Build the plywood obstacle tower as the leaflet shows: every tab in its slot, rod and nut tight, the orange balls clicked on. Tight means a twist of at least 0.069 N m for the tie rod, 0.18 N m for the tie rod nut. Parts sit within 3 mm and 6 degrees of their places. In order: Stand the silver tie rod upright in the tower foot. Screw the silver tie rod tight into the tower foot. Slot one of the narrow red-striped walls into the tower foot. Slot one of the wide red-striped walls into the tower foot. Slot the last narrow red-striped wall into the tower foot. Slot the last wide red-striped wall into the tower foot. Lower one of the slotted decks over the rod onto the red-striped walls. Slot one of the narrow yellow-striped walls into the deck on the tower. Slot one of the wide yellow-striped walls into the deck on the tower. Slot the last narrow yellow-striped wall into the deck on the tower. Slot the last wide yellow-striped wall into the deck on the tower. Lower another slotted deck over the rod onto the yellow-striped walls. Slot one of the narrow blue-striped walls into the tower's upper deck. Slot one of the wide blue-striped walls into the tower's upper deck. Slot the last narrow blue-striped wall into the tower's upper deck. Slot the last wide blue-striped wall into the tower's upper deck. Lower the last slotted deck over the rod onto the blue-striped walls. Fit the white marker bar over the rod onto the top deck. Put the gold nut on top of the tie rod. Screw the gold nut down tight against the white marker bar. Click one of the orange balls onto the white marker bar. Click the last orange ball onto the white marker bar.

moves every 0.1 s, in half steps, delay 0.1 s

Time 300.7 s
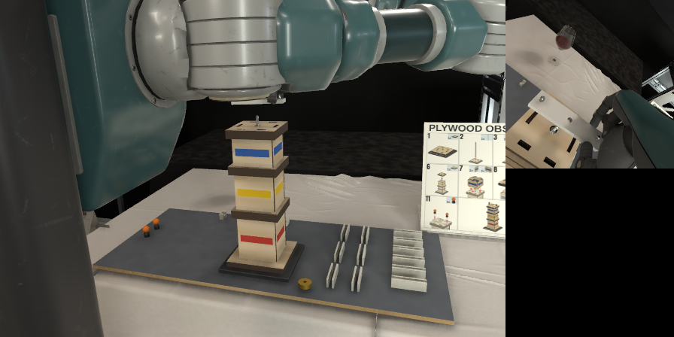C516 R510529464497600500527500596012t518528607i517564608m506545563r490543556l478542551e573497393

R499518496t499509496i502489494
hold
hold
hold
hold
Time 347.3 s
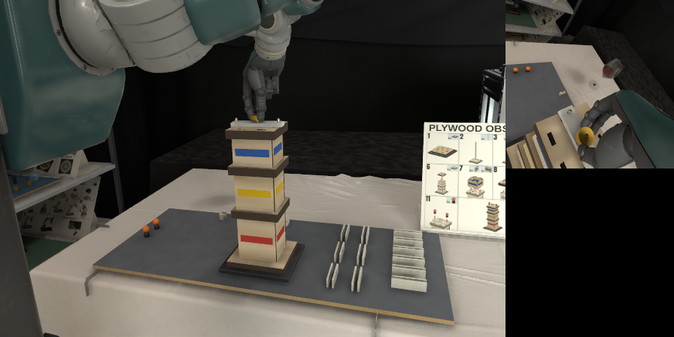C516 R501533467499600499481501598019t513530624i524564625m506563624r490542556l478542551e555462380

R494498499501596498500
R494498499500602498500
R494498501500606498500e452468600
R494498501499606496500
R494498501499606496500e436470595
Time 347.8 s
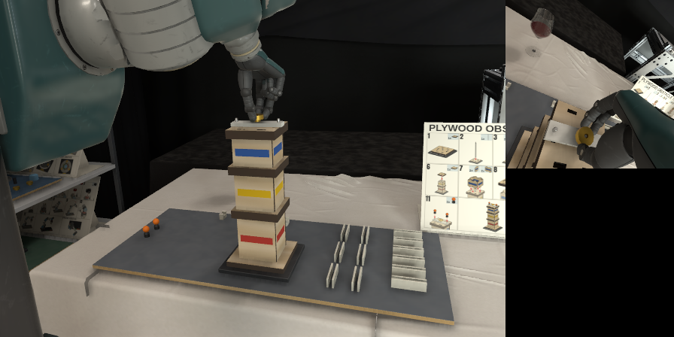C516 R501533467498600500562501578019t515530624i524565625m506563624r490543556l478542551e550462398

R494498501500594498500
R496496501500556498500
R496498501
R496498501500502498500
hold
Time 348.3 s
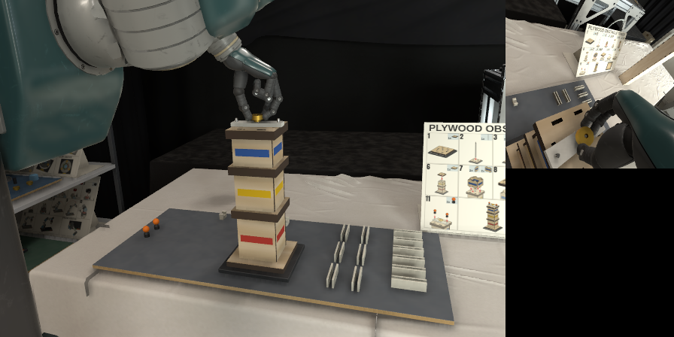C516 R500533467499600500596501526019t515530624i524565625m506563624r490543556l478542551e539459413

R496498501500498498500t504509498i499494499m500498500
R496498501501492498500t501502500i500499500m500499500e501494494
R496498501502476500500t500499500i500501500m500501500
R496498501500438500500t500499500i500501500m500502500
R496498501500404500500t500498500i500502500m500502500e553510422
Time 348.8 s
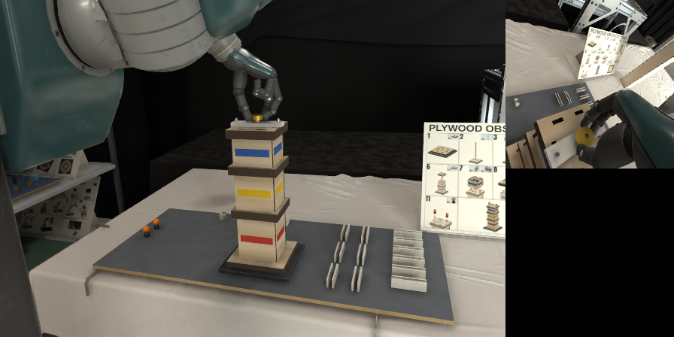C516 R500533467499600500593501538022t515529624i525566626m506565625r490543556l478542551e542458409

R498498499500390500500t500498500i500503500m500502500
R497498497502390500500t500497499m500502499
R497498497502394500500t500497499e550536398
R498500499502398500500t500498500
R498498500502408500500r500499502l500499501
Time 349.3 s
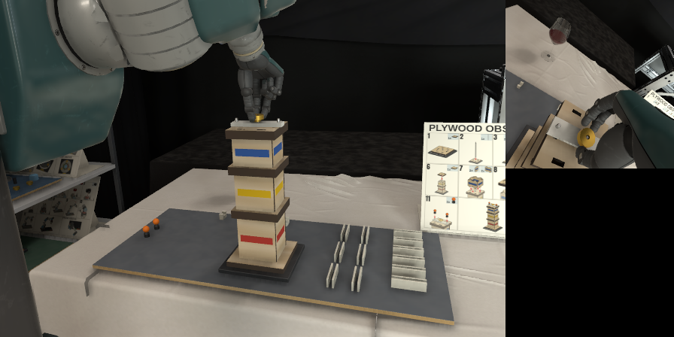C516 R500533467500600499523501597029t515525624i525569626m506568624r490543556l478542551e555465386

R500500498500416500500m500501501r500500503e517520449
R498500499500422500500i499501500r500499504l501498505
R498498500502424501500r500497504l501499504
R498498500502426501500r500497504l501498504e509538494
R498498500500424500500r500498504l500500504e510554508
